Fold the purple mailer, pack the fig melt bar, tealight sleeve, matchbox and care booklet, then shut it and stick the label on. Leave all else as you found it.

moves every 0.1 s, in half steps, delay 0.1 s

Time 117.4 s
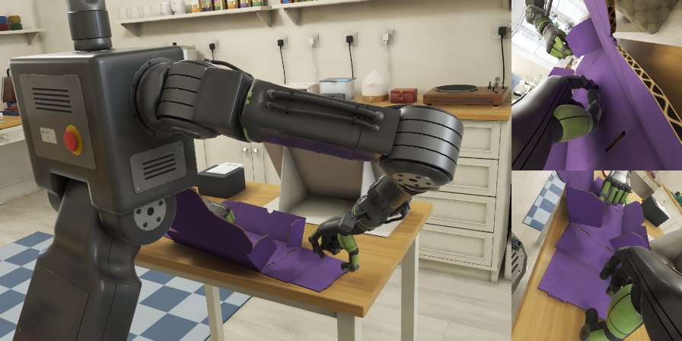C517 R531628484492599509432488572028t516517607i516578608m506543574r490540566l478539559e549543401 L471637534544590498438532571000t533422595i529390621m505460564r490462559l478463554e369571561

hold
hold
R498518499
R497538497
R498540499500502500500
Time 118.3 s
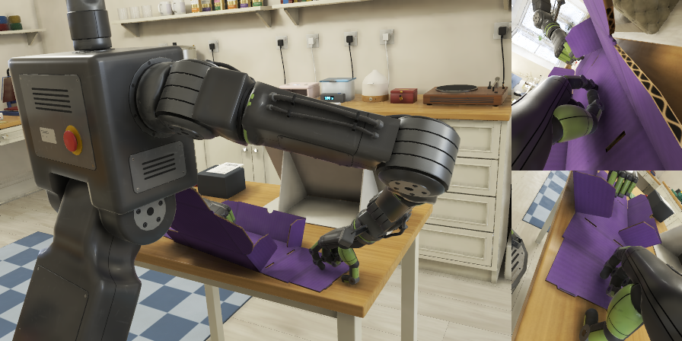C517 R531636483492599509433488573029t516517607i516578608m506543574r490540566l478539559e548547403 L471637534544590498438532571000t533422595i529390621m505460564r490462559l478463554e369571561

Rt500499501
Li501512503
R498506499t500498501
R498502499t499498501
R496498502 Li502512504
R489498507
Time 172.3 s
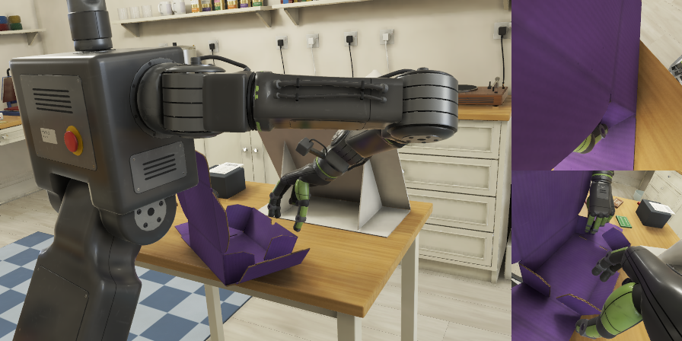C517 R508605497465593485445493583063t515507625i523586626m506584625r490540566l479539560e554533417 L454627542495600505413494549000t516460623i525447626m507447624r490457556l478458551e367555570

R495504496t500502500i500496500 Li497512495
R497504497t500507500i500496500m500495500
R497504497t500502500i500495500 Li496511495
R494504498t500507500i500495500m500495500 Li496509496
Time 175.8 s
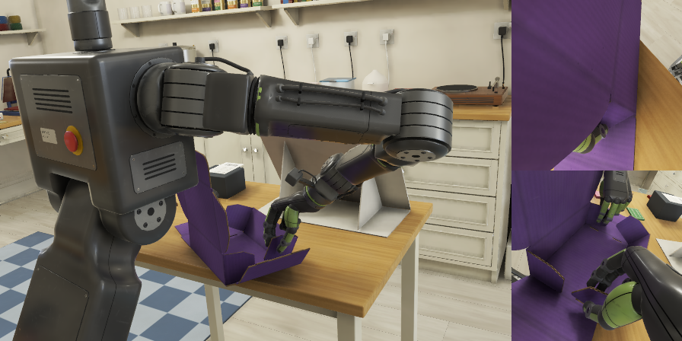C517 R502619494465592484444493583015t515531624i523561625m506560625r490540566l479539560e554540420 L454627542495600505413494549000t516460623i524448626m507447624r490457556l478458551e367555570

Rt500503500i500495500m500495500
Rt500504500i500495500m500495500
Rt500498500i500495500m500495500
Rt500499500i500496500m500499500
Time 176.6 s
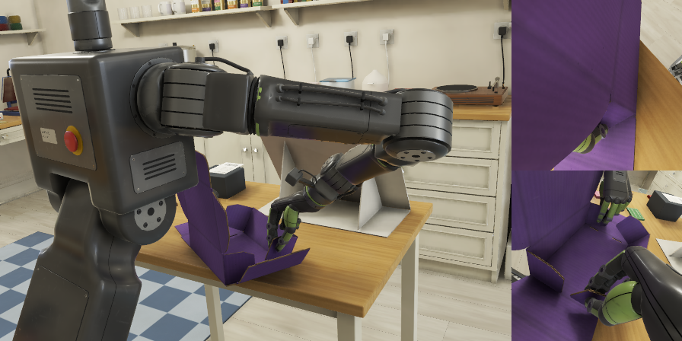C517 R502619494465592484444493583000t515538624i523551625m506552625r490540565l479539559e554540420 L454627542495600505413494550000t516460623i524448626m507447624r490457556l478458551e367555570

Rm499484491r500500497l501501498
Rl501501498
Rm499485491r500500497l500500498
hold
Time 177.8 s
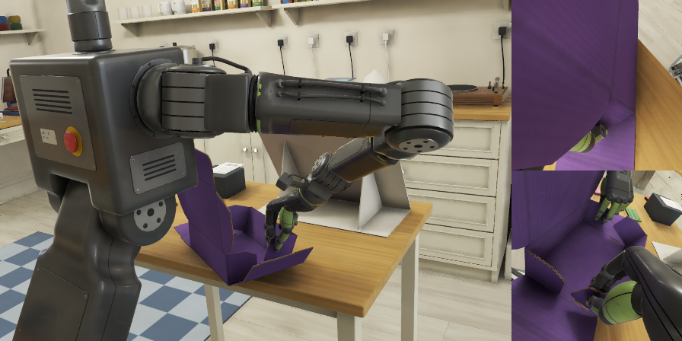C517 R501619496475597491444493583000t516539623i521552625m506551625r490541557l478541552e554537421 L454627542495600505413493549000t517460623i526447626m506448624r490457556l478458551e367555570

R502508520514492483500
R505510525511490483500 L500498497i496513495m498514491
R510510529510490485500
R516508534509486489500t500525488i499484492 Lt503477489m499513493
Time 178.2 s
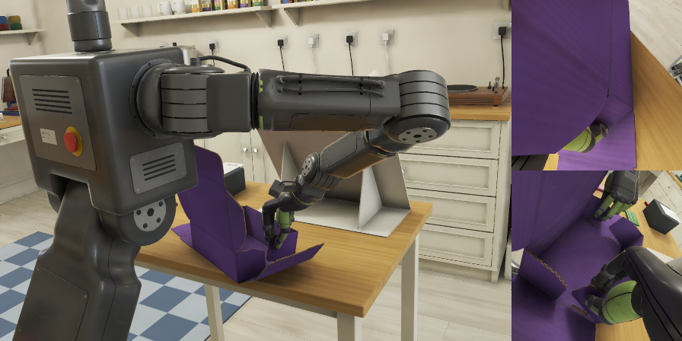C517 R502621501488599499438493578000t517539623i521553625m506549624r490542556l478542551e555535427 L454627542495600505413493549000t518459623i526446626m505448624r490457556l478458551e367555570

R519506537505484494500 Lm502507497
R518504538503482497500i499482492m499489493 Lm503502500
R515504538504482495500
R511506533505484494500t498524489m499490494 L498504499t500477489m500508495
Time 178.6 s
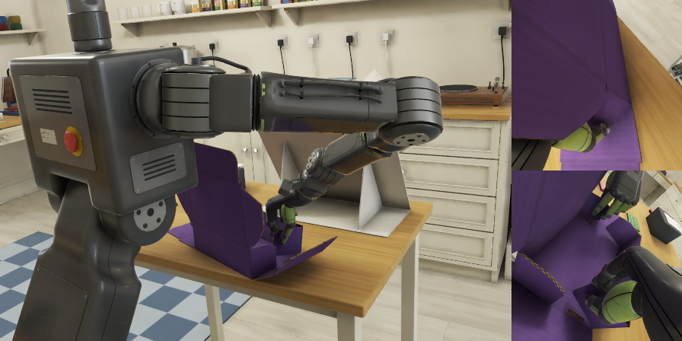C517 R505622509491600501429493570000t518540623i518554625m506548623r490542556l478542551e554538432 L454627542495600505413494549000t520459623i527444627m505449624r490457556l478458551e367555570

R508508525506488492500t497523489i502480490 L497506500
R504512514508494494500 L496508499t499477489i494516493
R502516501508498494500
R500514497t492523489i499480491m499494496 Lt498477489i494517493m500506496
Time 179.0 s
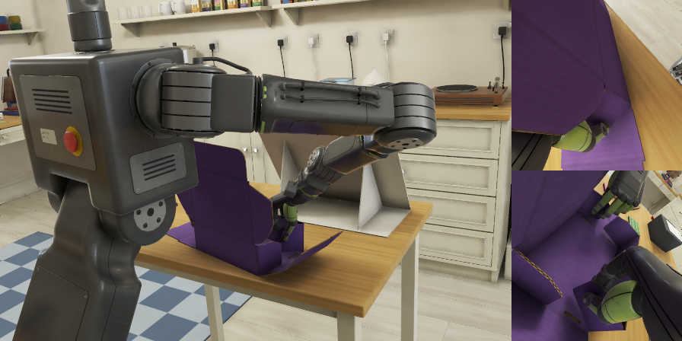C517 R506623513496600506424493565000t521541623i521555626m506545622r490542556l478542551e554540436 L455627542496600505413494549000t520459623i526444627m505450623r490457556l478458551e367555570

hold
Rt490523489i498480491m499495497
hold
Rt489523489
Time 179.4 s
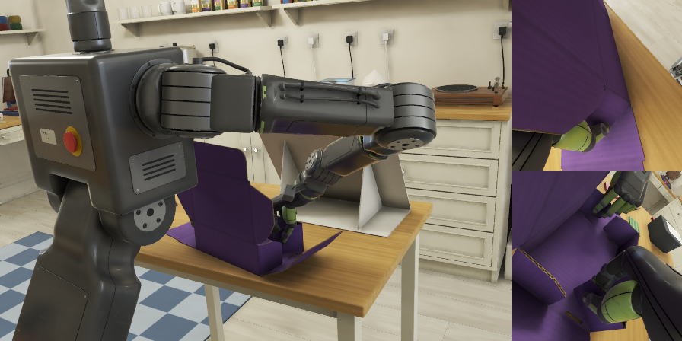C517 R506624513497600507424493565000t522541623i522555626m507545622r490542556l478542551e554540436 L455627542496600505413494549000t520459623i526444627m505450623r490457556l478458551e367555570

hold
Rt487523489i497481492m498495498 Lt497477489m500507497
hold
R502500494i498479490 L496508502
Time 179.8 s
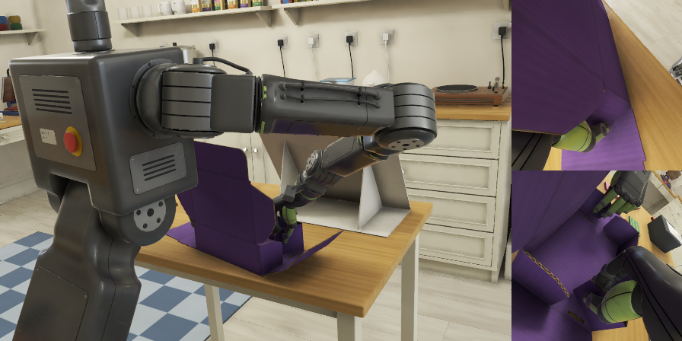C517 R506624513497600507424493565000t520542623i518555626m506546623r490542556l478542551e554540436 L455627542496600505413494549000t519459623i526444627m506450623r490457556l478458551e367555570

R509494484t488521489i501475487 L496510502
R515494473i500476488 L496512502
R518498466500500500500i498484492e503492466
R516504472t488525487i497487494m501492495
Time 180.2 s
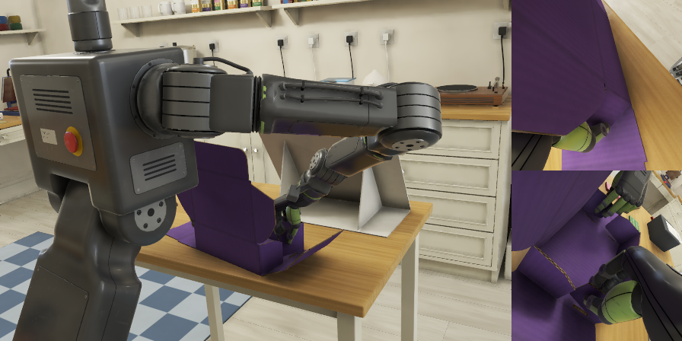C517 R509623509497600508424493565000t518539623i524551625m504548624r490542556l478542551e554539432 L455627542496600504413494549000t519459623i526444627m506450623r490457556l478458551e367555570

R511512483i497490495m501489493
R505512491i497493497 L497506500t496477489
Rt497524489i497492496m498486492 L503500497
Rt502523490i497491496m503484491 L509502495
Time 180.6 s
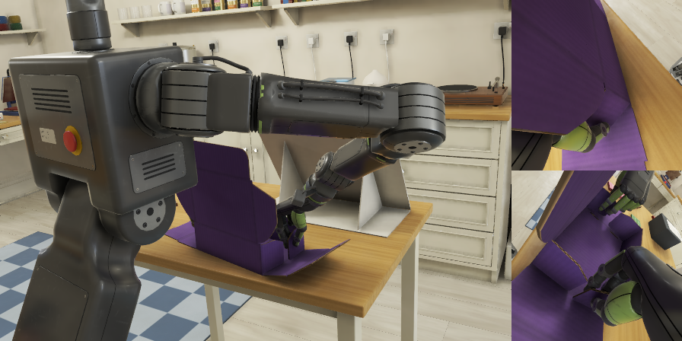C517 R510624506497600508424493565000t507540622i524550624m501552625r490542556l478542551e554539428 L455627542496600505413494549000t519459623i526444627m506450623r490457556l478458551e367555570

L512508492
R501506498t502523490i497490495 L508510494
hold
Rt503523490 Li495514494m499510495
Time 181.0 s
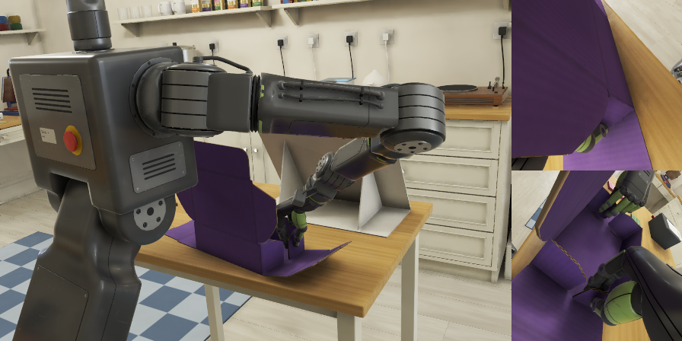C517 R511624506497600508424493565000t509540622i524550624m507552625r490542556l478542551e554539428 L457627541496600505413494549000t517459623i526447626m506448624r490457556l478458551e370556570

hold
Rt504523490
hold
Rt505523490 L497508500499498502500
L497508500496500505500
Rt506523490i496489495m497483490 L496508502492502506500
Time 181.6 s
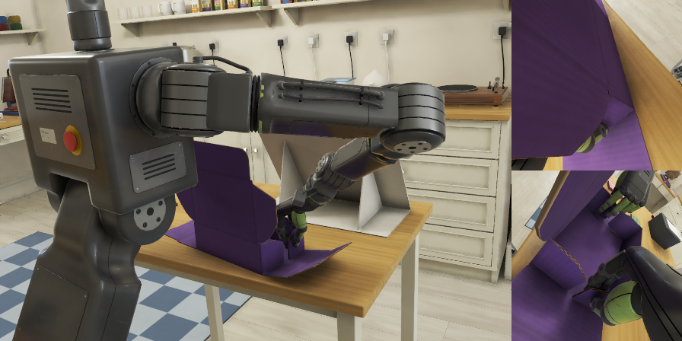C517 R511624506497600508424493565000t510540623i524551624m507552625r490542556l478542551e554539428 L457627541495600504413494549000t517460623i526447626m507448624r490457556l478458551e370556570

L497510503491504508500
Rt507524490 L499508502491504508500
L499508502489504509500
Rt508524490i497488495 L497510503488504508500
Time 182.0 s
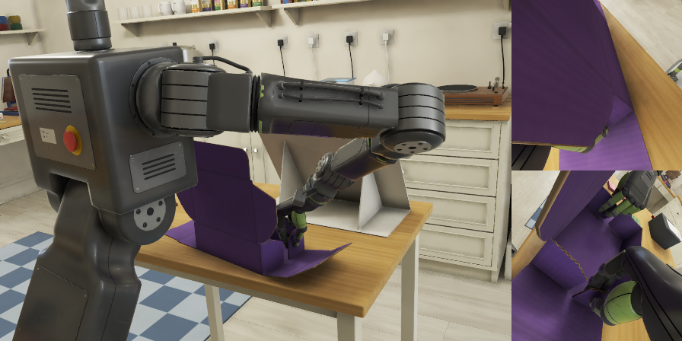C517 R511624506497600508424493565000t510540623i523551624m507552625r490542556l478542551e554539428 L458627541491600498415494552000t517460623i526446626m507449624r490457556l478458550e372556571

hold
L499510502495502506500
Rt509524489i496488494m498482489
hold
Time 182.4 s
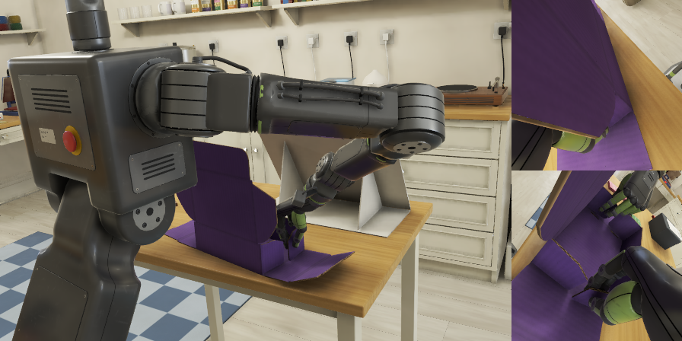C517 R511624506497600508424493565000t511540623i524550625m507552625r490542556l478542551e554539428 L457627541490599495416494554000t517460623i526446626m507449624r490457555l479458549e373556571

hold
R501500498t510524489i497487493
R501494498t510522491i498488494m499484491
R501492498t505510497i501494498m500493497
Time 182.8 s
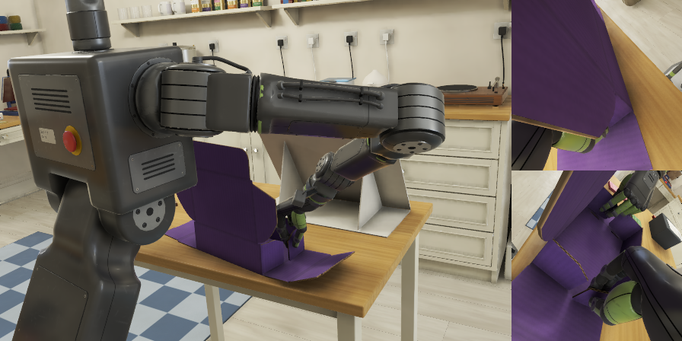C517 R511624506497600507424493565000t510540623i519551624m505552626r490542556l478542551e554539428 L458627541490599495416494554000t517460623i526446626m507449624r490457555l479458549e373556571

Rt500499500i502500500m499500500
Rt499498500i500502500m499502500
Ri500502500 L496510499
Rm500501499
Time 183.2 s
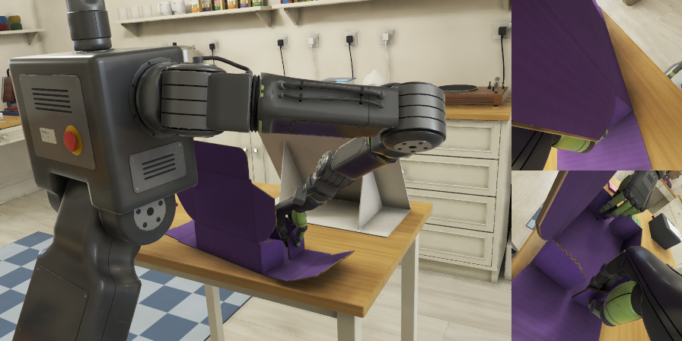C517 R511624506497600507424493565001t510537623i522553625m506554626r490542556l478542551e554539428 L458627541490599495416494554000t517460623i526446626m507449624r490457555l479458549e373556571

Rt500498500i500501500m499501499
Rt500497500i500502500m499503500
Rt500499500m500502500
Rt501500500i501504500m500504500r500499502l500499502
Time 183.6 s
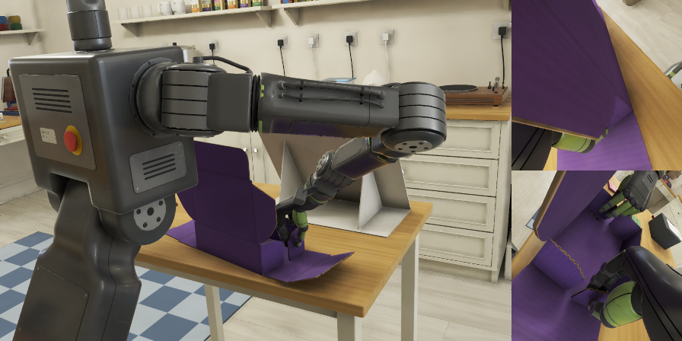C517 R511624506497600507424493565005t510535623i522555625m505557626r490542556l478542551e554539428 L458627541490599495416494554000t517460623i526446626m507449624r490457555l479458549e373556571

Rt503498501i501505501m501504500r500499504l501497503
Rt504497501i501506501m501504500r500497505l501498505
Rt503497501r500499506
Ri501502500
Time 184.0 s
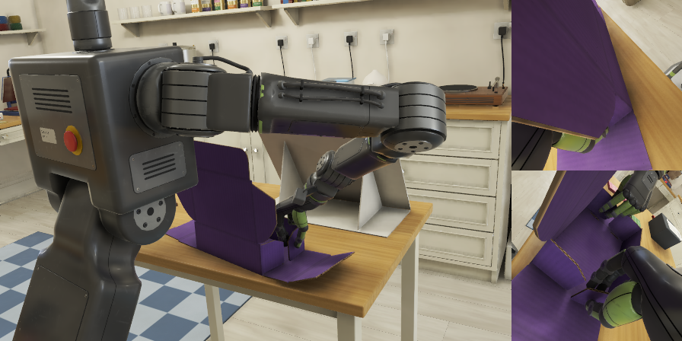C517 R511624506497600507424493565012t514533624i523561626m506561626r490540561l479539555e554539428 L458627541490599495416494554000t517460623i526446626m507449624r490457555l479458549e373556571

Rt501498501i501502500m500502500r500501503l500500502
Rt501497500i500503500m500503500r500500502
Ri500502500r500500502l500500502
Rl500500502
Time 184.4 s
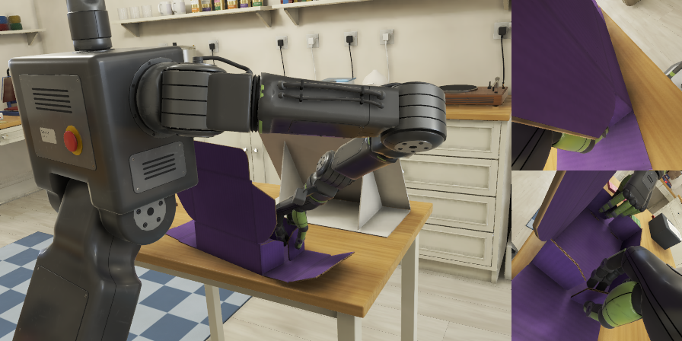C517 R511624506497600507424493565018t515531624i524564626m506564626r490540565l479539558e554539428 L458627541490599495416494554000t517460623i526446626m507449624r490457555l479458549e373556571

hold
hold
R500474497t500499500i500501500m500501500
R501448496t500498500i500503500m500502500
R501436496t500498500
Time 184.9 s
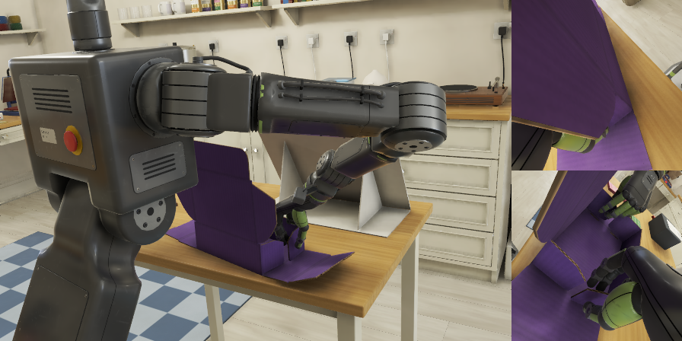C517 R511622505497600507424493565020t515529624i524564626m506565626r490540566l478539559e554538427 L458627541490599495416494554000t517460623i526446626m507449624r490457555l479458549e373556571

R501438493t500496500i500503500m500503500
R502442488500502500500t500497500i500502500e501468477
R506448484500504500500t500495500i500504500m500504500e499470473
R511464478500506500500
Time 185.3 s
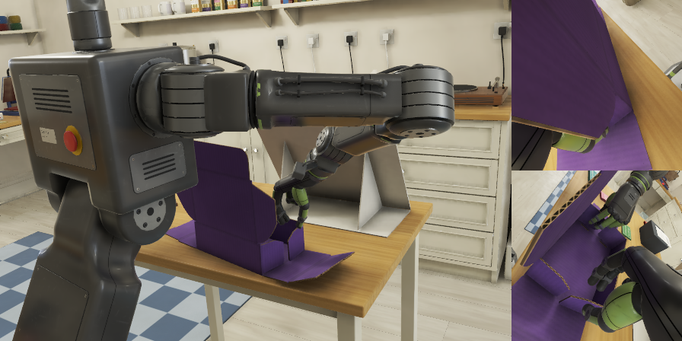C517 R512608504497600508425493565027t515526624i524568626m506568626r490540566l478539559e555531422 L458627541490599495416494554000t517460623i526446626m507449624r490457555l479458549e373556571

R516478472500510500500t500495500i500505500m500505500
R519488469500510500500
R522490471502510501500t500495500i500505500m500505500
R523490475502510501500
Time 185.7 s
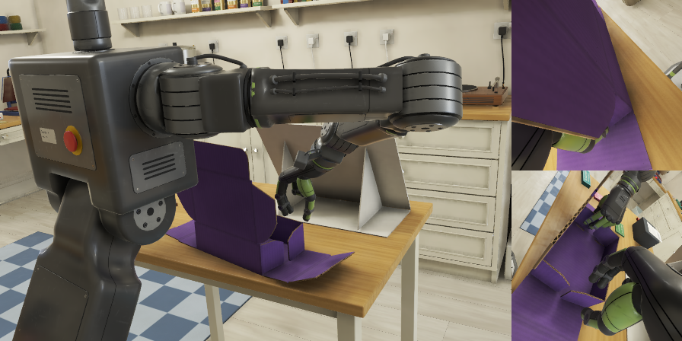C517 R515603498498600508429493570037t515521624i524573626m506573626r490540566l478539559e554528413 L458627541490599495416494554000t517460623i526446626m507449624r490457556l479458549e373556571

R523490475500508500500t500495500i500505499m500505499
R525490477500508500500
R528490476502508501500t500495500i500505500m500505500
R528494476502508501500
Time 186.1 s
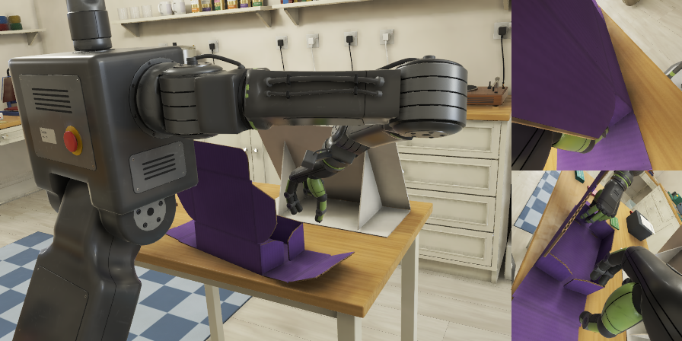C517 R521601493498600509434492575047t515516624i524578625m506578625r490540566l478539559e551528403 L458627541490599495416494554000t517460623i526446626m507449624r490457556l479458549e373556571

R529496478502508501500t500495500i500505500m500505500
R528498476502510501500t500496500i500504500
R528502476503510500500t501495500i500504500m500504500
R525504477504508501500t501496500i500504500m500504500
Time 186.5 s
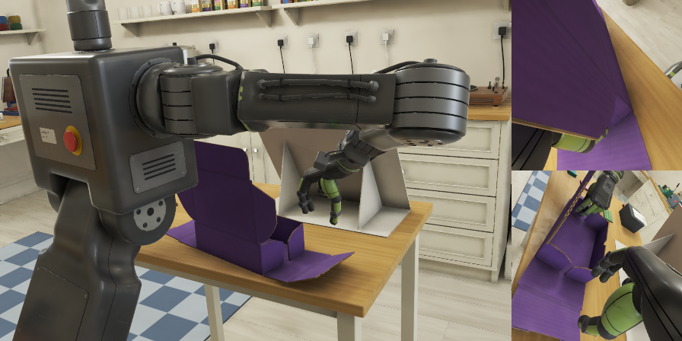C517 R527600488498599511439490579058t514510624i524584625m506584625r490540566l478539559e548529395 L458627541490599495416494554000t517460623i526446626m507449624r490457556l479458549e373556571

R523506475503508503500t500495500i500504500m500505500
R522510474503510503500t500496500i500504500m500504500
R520514473503510503500t500495500i500504500m500504500
R519516471503510503500t500496500i500504500m500504500
